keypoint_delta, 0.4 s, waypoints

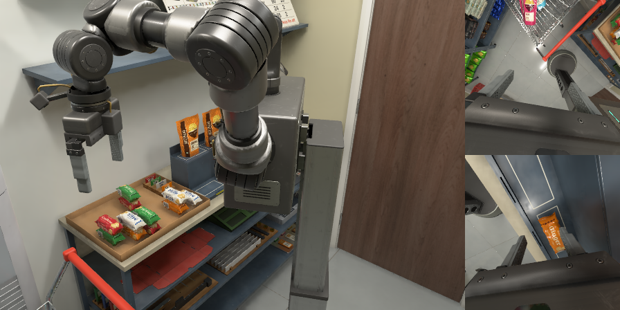R -16 864 1646, -3 100 -1, -61 -1 79, 66. L -239 347 634, 0 100 0, 21 0 98, 110. Base. Camera 1822, 0 45 89, 100 0 0

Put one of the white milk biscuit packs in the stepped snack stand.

R444482414435499484526500520 L498500500501501499501501499 B500500500
